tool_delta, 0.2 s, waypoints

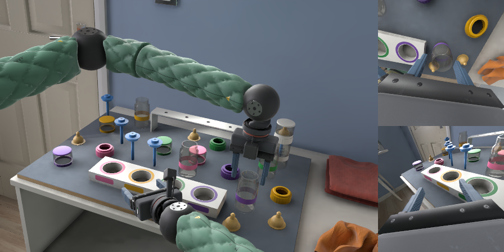R -83 601 807, -47 21 86, 88 0 48, 86. L 192 555 821, 0 100 0, 93 0 -37, 66. Base. Camera 675, 3 45 89, 100 -6 0

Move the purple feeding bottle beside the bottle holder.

R500501500 L500500500500501501476 B500500500
